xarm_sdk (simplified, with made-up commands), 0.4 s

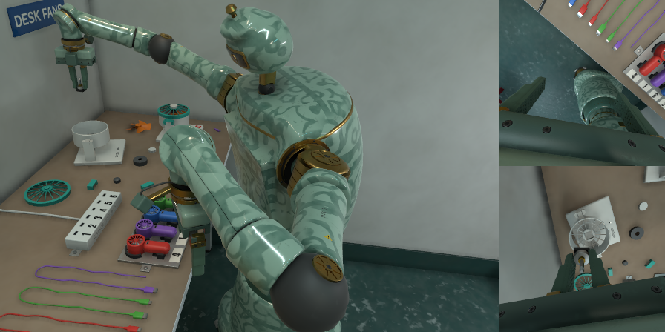R 561 -574 256, 0 -1 -100, -95 32 -1, 22. L 369 235 205, 0 0 -100, 0 -100 0, 110. Base. Camera 479 758 707, -33 -79 -51, -94 35 7
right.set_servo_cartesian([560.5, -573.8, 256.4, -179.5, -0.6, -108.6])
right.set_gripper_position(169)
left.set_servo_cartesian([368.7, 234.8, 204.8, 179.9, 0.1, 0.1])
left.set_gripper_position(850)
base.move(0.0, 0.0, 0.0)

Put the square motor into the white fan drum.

right.set_servo_cartesian([554.9, -554.9, 174.6, -180.0, -0.1, -91.3])
right.set_gripper_position(93)
left.set_servo_cartesian([368.5, 234.8, 204.8, 179.9, 0.1, 0.1])
